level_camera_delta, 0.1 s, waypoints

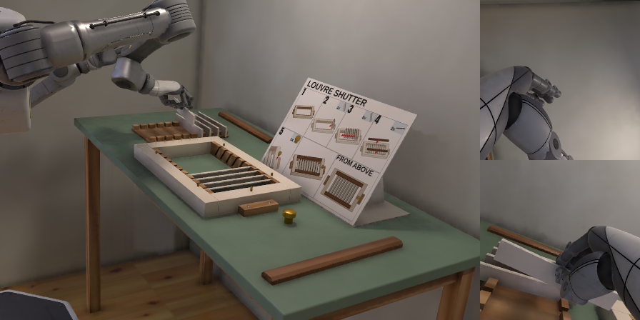R -167 489 1830, 31 89 35, 87 -41 28, 0, tips 22 66 122, 26 78 137, 7 77 137, -11 43 72. L -359 278 1902, 76 -56 -34, -45 -8 -89, 104, tips 9 10 133, 25 -112 135, 6 -113 135, -11 -113 131. Base. Camera 577, 3 33 94, 100 -8 0

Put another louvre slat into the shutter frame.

R523488443497525509500t505517485i499487498m499486496r500500501 L501500500500500500500
